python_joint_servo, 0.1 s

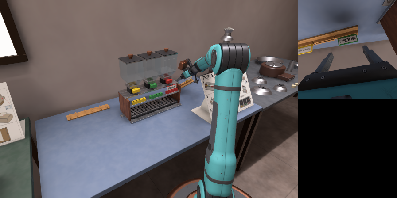R joints 52 15 101 53 44 -83, 658 -564 107, 72 -2 -70, 3 100 0, 92. Base. Camera -47 526 668, 60 -62 -50, -72 -69 -1
arm.servo_j([0.908, 0.255, 1.767, 0.920, 0.774, -1.451])
arm.gripper.move(0.092)
base.move(0.000, 0.000, 0.000)

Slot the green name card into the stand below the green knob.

arm.servo_j([0.891, 0.282, 1.795, 0.966, 0.729, -1.503])
